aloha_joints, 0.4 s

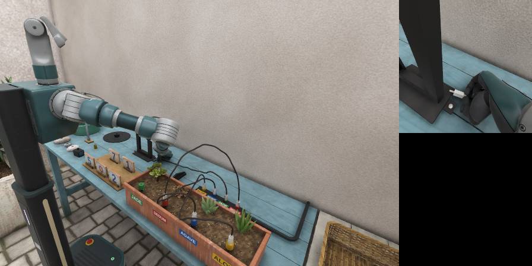R joints 65 63 -108 101 18 -18 97, 504 -196 -3, 1 40 -92, 100 0 1, 0, tips 16 37 106, 19 54 108, 6 44 65, -10 42 58, -22 41 53. Torso joints 743. Base. Camera -376 -915 690, 82 42 -40, 48 -88 6
[1.127, 1.104, -1.879, 1.768, 0.322, -0.315, 1.698, 0.00, 0.016, 0.037, 0.106, 0.019, 0.054, 0.108, 0.006, 0.044, 0.065, -0.010, 0.042, 0.058, -0.022, 0.041, 0.053, 0.743, 0.000, 0.000, 0.000]

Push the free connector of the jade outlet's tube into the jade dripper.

[1.145, 1.113, -1.890, 1.783, 0.338, -0.321, 1.688, 0.00, 0.019, 0.048, 0.100, 0.021, 0.044, 0.102, 0.006, 0.045, 0.063, -0.011, 0.043, 0.056, -0.021, 0.041, 0.051, 0.743, 0.000, 0.000, 0.000]
